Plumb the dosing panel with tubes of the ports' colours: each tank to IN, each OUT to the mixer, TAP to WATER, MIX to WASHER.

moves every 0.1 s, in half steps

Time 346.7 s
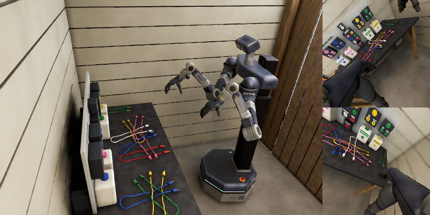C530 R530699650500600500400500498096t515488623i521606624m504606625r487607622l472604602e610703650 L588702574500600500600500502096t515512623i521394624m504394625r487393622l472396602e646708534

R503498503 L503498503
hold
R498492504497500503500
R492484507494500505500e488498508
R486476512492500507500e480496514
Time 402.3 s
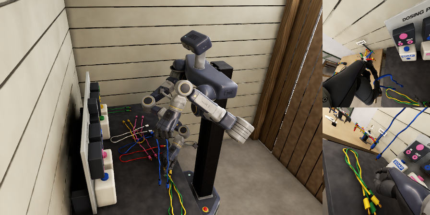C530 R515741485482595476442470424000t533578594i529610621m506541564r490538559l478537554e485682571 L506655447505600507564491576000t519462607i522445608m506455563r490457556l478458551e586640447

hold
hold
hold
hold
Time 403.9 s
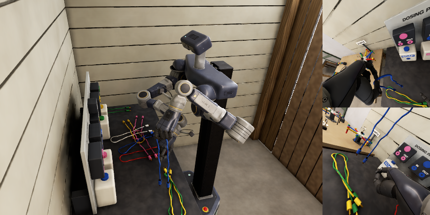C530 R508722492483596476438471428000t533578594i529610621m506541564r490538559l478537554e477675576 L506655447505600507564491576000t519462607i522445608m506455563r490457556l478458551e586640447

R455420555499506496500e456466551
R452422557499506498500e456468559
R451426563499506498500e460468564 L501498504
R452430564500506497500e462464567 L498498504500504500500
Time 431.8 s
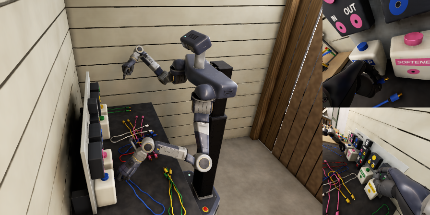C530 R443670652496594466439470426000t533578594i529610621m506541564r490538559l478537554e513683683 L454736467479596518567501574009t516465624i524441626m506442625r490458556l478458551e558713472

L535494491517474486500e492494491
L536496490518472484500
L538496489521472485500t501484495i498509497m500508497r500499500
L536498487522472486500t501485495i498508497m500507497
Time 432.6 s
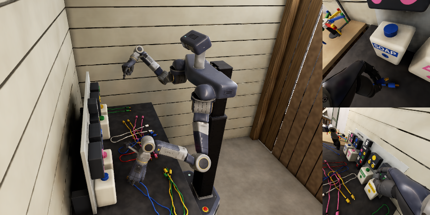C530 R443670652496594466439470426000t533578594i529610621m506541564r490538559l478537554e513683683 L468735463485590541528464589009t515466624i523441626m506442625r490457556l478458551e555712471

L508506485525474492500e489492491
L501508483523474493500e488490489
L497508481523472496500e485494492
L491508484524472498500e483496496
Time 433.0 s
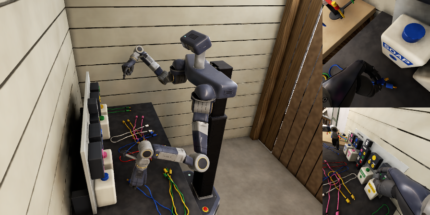C530 R443670652496594466439470426000t533578594i529610621m506541564r490538559l478537554e513683683 L468737460479582553508447584008t515466624i523441626m506442625r490457556l478458551e552711470

L486508483526472499500e482494497
L484510482524472500500
L483510483525472502500
L483508486524472503500
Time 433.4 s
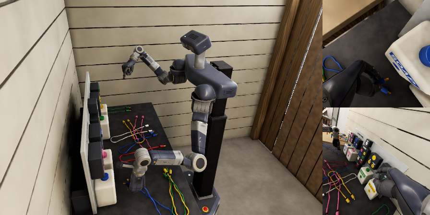C530 R443670652496594466439470426000t533578594i529610621m506541564r490538559l478537554e513683683 L464738457468572561493434574008t515466624i523441626m506442625r490457556l478458551e549710469

L488506486522474505500
L494502487520478504500
L499500490513484502500
L502498493507490502500
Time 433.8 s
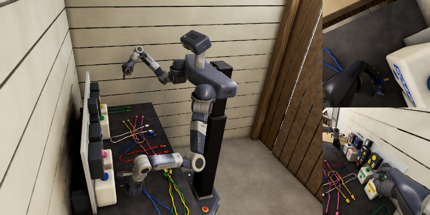C530 R443670652496594466439470426000t533578594i529610621m506541564r490538559l478537554e513683683 L461739454454560565482422560008t515466624i523441626m506442625r490457556l478458551e547710470

hold
L502500499
hold
hold
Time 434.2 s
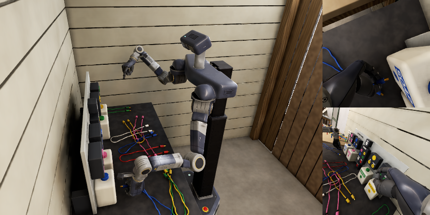C530 R443670652496594466439470426000t533578594i529610621m506541564r490538559l478537554e513683683 L461739454453559565481421558008t515466624i523441626m506442625r490457556l478458551e547710470

L496498498
L489496496
L482494494
L478494493
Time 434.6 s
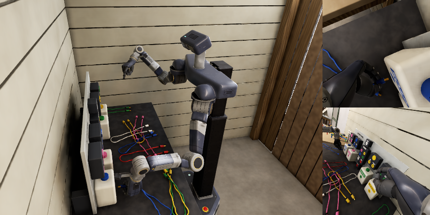C530 R443670652496594466439470426000t533578594i529610621m506541564r490538559l478537554e513683683 L457738453453559565481421559008t515465624i523442625m506442625r490457556l478458551e545709469

L481496493
L488496495
L489496496502500496500
L489494496502500493500
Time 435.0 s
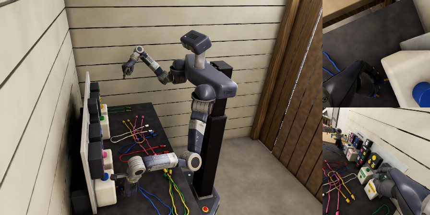C530 R443670652496594466439470426000t533578594i529610621m506541564r490538559l478537554e513683683 L454738452454560566479421558008t514465624i523442625m506442625r490457556l478458551e542706467

L487492498503498492500t502483494i499509497m500508496
L487494500503498492500t503481494i499510497m500510496
L487496500t504480492i499511496m500511495
Lt504479492m499511495
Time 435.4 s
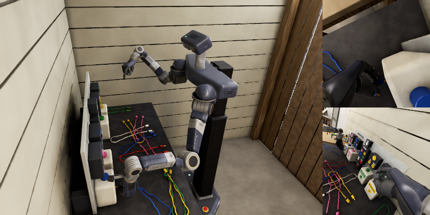C530 R443670652496594466439470426000t533578594i529610621m506541564r490538559l478537554e513683683 L454737451457561566474421556007t513464624i524443625m507441625r490457556l478458551e538703465

L489496502498500501500t504479492m499512495
Li497510496
hold
hold
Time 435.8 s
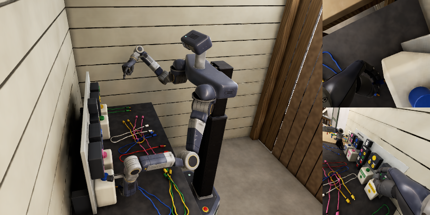C530 R443670652496594466439470426000t533578594i529610621m506541564r490538559l478537554e513683683 L454737451458562566474422556007t512464624i524443625m506441626r490457556l478458551e538703465

L493498504500500506500
L497498505498500510500
L501500504498500513500e522514505
L507502505498502513500
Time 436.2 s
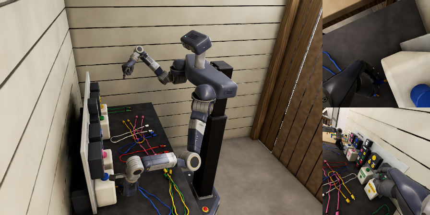C530 R443670652496594466439470426000t533578594i529610621m506541564r490538559l478537554e513683683 L454738452455560566477421557007t512464624i523443625m506441626r490457556l478458551e540705466

L505500503498502510500
L503498500
Lt504485495i499507498m500509496
L500498497
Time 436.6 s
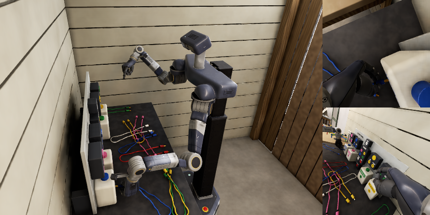C530 R443670652496594466439470426000t533578594i529610621m506541564r490538559l478537554e513683683 L454738452453559566481421558007t513464624i524443625m506441626r490457556l478458551e542706467

L500500497
L500502500
L498504501t503482494i498508497m499510496
L498506504t504480493i498509497m499511495
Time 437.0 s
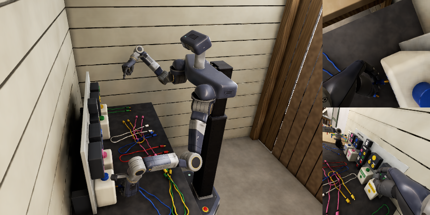C530 R443670652496594466439470426000t533578594i529610621m506541564r490538559l478537554e513683683 L454738452453559566481421558007t512464624i524444625m506441626r490457556l478458551e542706467

Lt504478492i498510496m499513494
L498502504
L500498503
L498496501
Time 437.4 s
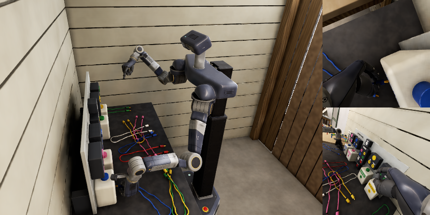C530 R443670652496594466439470426000t533578594i529610621m506541564r490538559l478537554e513683683 L454739452453559566481421558005t512463624i523446624m506441626r490457556l478458551e542707467

L500494500t505480493i498508497m499512495
L500494497t503489496i499502499m500509496l500500501
L502494496t503492497i499503499r500500501
L500496497500500494500t501504503i501499502m501501502r500502510l501503509
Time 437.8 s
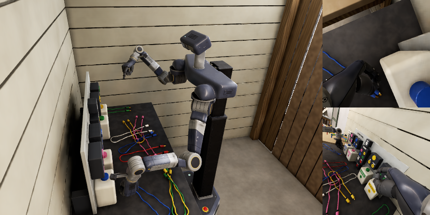C530 R443670652496594466439470426000t533578594i529610621m506541564r490538559l478537554e513683683 L454738452453559565481421558000t514455622i523448624m506447624r490457557l478458552e542706467

L496496498502500490500t501503503i501500502m500502502
L494496500504500489500t501501502i501502501
L497496500t501495498i499503499m500504498r500500502l500500501
L500498500500500497500t502485495i498508497m499508496r500500497l500499498
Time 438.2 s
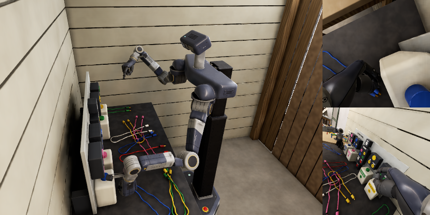C530 R443670652496594466439470426000t533578594i529610621m506541564r490538559l478537554e513683683 L452737452457561566476421557000t515458624i524448626m506448626r490459566l479461559e538703465

Lt501491497i499504498m499505497l501500497
Lt500497499i500502499m500503499r500500497l501500497
Lm500502499r500500498
L507496499497502500500t500499499i500501499m500501499r500500499l500499500
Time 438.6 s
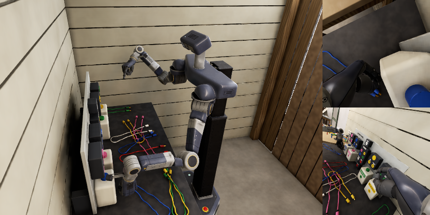C530 R443670652496594466439470426000t533578594i529610621m506541564r490538559l478537554e513683683 L453737452458562566475422557000t515457624i524449625m506449625r490459562l479461556e538703465

L514494498496506498500t500501500i500498500m500498499r500500502l500500501
L524492498490512498500t500505500i500495500m500494500l500500503
L530488498485520497500m500495500l500500502
L534488500480524496500t500506500i500495500m500495500r500500502l500500502
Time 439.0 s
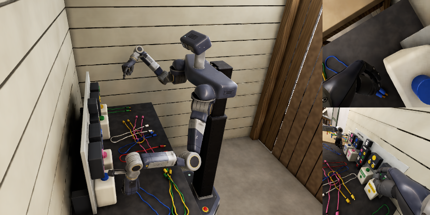C530 R443670652496594466439470426000t533578594i529610621m506541564r490538559l478537554e513683683 L458735451466568565481428566002t515462624i524444625m506444625r490459564l479461558e540703464

L534486500479526494500t500504500m500496500
L531488500479528497500t500504500i500497500l500500501
L528488499477528498500t500504500i500496500m500496500r500500501
L525490502477528498500
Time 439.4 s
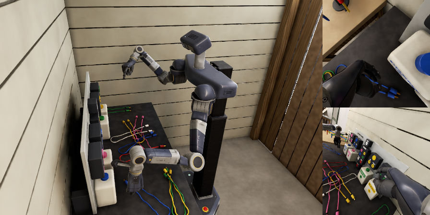C530 R443670652496594466439470426000t533578594i529610621m506541564r490538559l478537554e513683683 L465733451481580557495441580011t515466624i524440625m506440625r490460566l479461559e544703463

L522490505477528501500t500503500i500497500m500497500
L519492507479528503500e523502496
L516494510479528503500t500503500i500498500m500498500
L512494511477526504500
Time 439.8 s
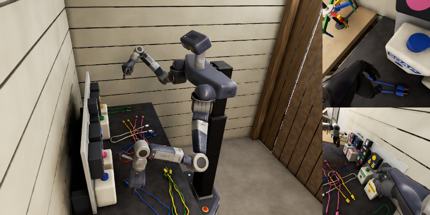C530 R443670652496594466439470426000t533578594i529610621m506541564r490538559l478537554e513683683 L469732452490587548511453588016t515469624i524438625m506437625r490460566l479461560e549704463

L509496511478526505500t500503500i500497500m500497500
L505498512478528505500
L500500516480528507500t500502500i500497500m500497500
L497502515479528510500
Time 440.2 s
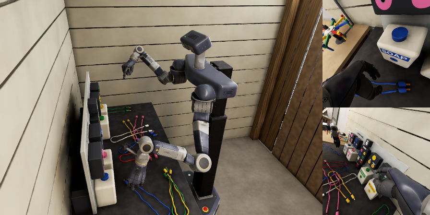C530 R443670652496594466439470426000t533578594i529610621m506541564r490538559l478537554e513683683 L469732455494594532534471590023t515472624i524434625m506434625r490460566l479461560e554706464

L496504517479528510500e525510508
L496506517481526511500e526510509
L494506518482526513500
L494508518482528513500
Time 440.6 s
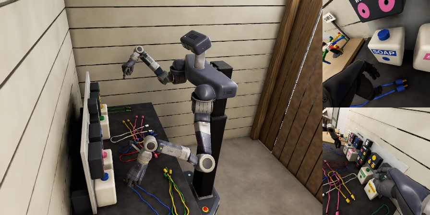C530 R443670652496594466439470426000t533578594i529610621m506541564r490538559l478537554e513683683 L468734458491598519554488583024t514472624i524434625m506433625r490460566l479461560e560709467

L493512516482528513500
L495514515485524513500
L497516515488520513500
L502514511491514511500
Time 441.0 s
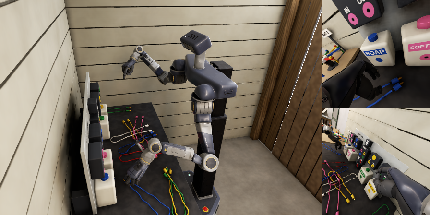C530 R443670652496594466439470426000t533578594i529610621m506541564r490538559l478537554e513683683 L466737461485598510568503573024t514472624i524434625m506433625r490460566l479461560e566713473

L502510506495508507500
L501504502
L503502500500502500500
hold
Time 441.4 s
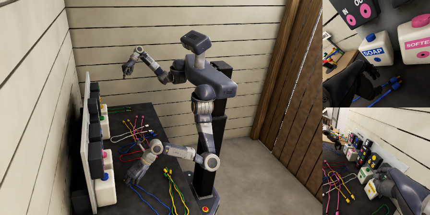C530 R443670652496594466439470426000t533578594i529610621m506541564r490538559l478537554e513683683 L466738462483598509570505571024t514472624i524434625m506433625r490460566l479461560e569714475

hold
L500508497
L498520494
L496534493500502500500e503500503
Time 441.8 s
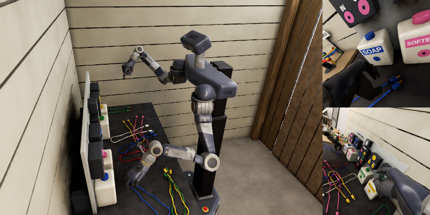C530 R443670652496594466439470426000t533578594i529610621m506541564r490538559l478537554e513683683 L466740461483598509570505571024t514472624i524434625m506433625r490460566l479461560e569715476

L496540493
L498536494
L500526497
L502518499
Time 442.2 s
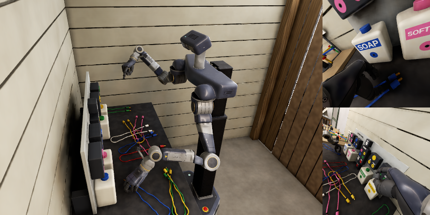C530 R443670652496594466439470426000t533578594i529610621m506541564r490538559l478537554e513683683 L465748460484598509571505570024t514472624i524434625m506433625r490460566l479461560e570716477

L502512499
hold
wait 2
L503502500t501501501
L503504500
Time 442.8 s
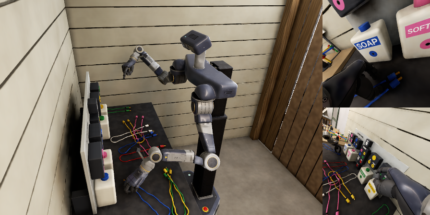C530 R443670652496594466439470426000t533578594i529610621m506541564r490538559l478537554e513683683 L465749460483598509571505570024t515472624i524434625m506433625r490460566l479461560e570716478

hold
L500508500
hold
Lt500502500
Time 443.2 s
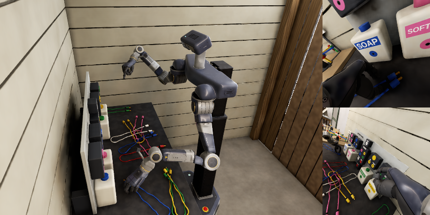C530 R443670652496594466439470426000t533578594i529610621m506541564r490538559l478537554e513683683 L465749460483598509571505570023t515472624i524434625m506433625r490460566l479461560e570716478

hold
hold
L503504500t501504501i500498501m500498501
L503502500t501508501i500496501m500496501
L503500503t501509501i500496500m500496500
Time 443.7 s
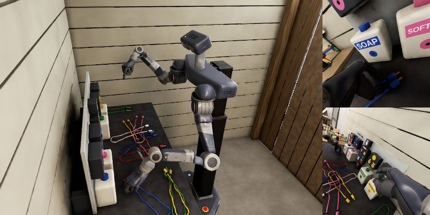C530 R443670652496594466439470426000t533578594i529610621m506541564r490538559l478537554e513683683 L465749460484598509571505570025t515472624i524432625m506433625r490460566l479461560e570716478

L507500508t501509501i500497500m500496500
L508500509t500510500i500496500m500496500
L508500509t500509500
L507500508t500510500i500495500m500495500
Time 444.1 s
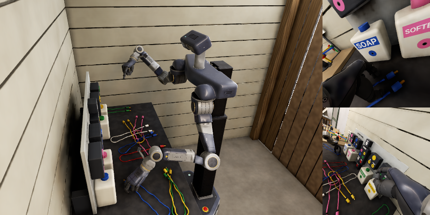C530 R443670652496594466439470426000t533578594i529610621m506541564r490538559l478537554e513683683 L466749462484598509571505570041t516483625i524427626m506427626r490460566l479461560e570717480

L508500506t500507500
L507502505
L504502505
Lt499501500
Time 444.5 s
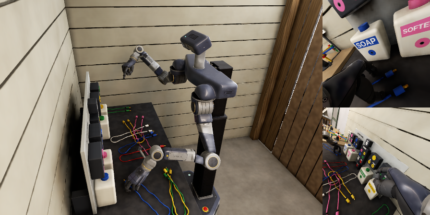C530 R443670652496594466439470426000t533578594i529610621m506541564r490538559l478537554e513683683 L467749463484598509571505570049t516487624i524424626m506423625r490460566l479461560e571717481

Lt499500500
Lt499499500
hold
Lt500496500i500503500m500503500
L500500500t500495500
L496498501t500494500i500505500m500505500
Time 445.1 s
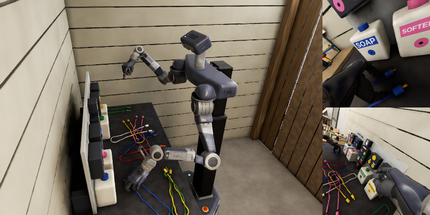C530 R443670652496594466439470426000t533578594i529610621m506541564r490538559l478537554e513683683 L467749463484598509571505570046t515486624i524425626m506425625r490460566l479461560e571717481

L490494503t500495500
L487492509500502500500t500495500i500505500m500505500
L487492509t500495500
L487492509t500495500i500505500m500505500e484494485
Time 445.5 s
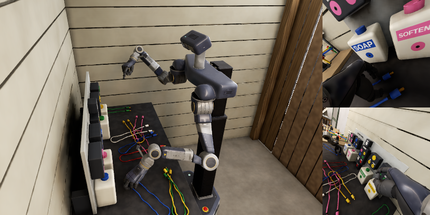C530 R443670652496594466439470426000t533578594i529610621m506541564r490538559l478537554e513683683 L463748465484598510572505570033t515479625i524431626m506430625r490460566l479461560e568717479

L487492509t500495500
L487492509t500495500m500503500
L488494508t500497499i500502499m500502499
L491498508t500490497i499505498m500505498r500500498l500500498
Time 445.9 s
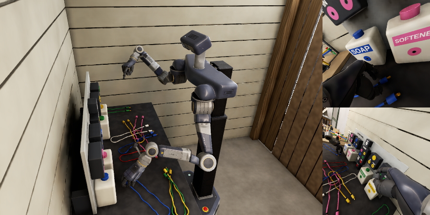C530 R443670652496594466439470426000t533578594i529610621m506541564r490538559l478537554e513683683 L460747467484598510572505570023t515473624i524434625m506434625r490460566l479461560e565716477

L494508505t500499500i499500500m500501500r500501500l501500500
L498516501i500499501m500499501
L501516502r500500501l500500501
L501510502
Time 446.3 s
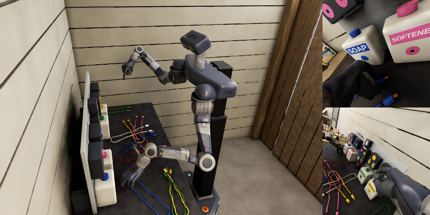C530 R443670652496594466439470426000t533578594i529610621m506541564r490538559l478537554e513683683 L459749468484598509572505570021t515471624i524435625m506435625r490460566l479461559e564717478

hold
hold
Lt500496500i500505500m500504500
Lt500495500i500506500m500505500
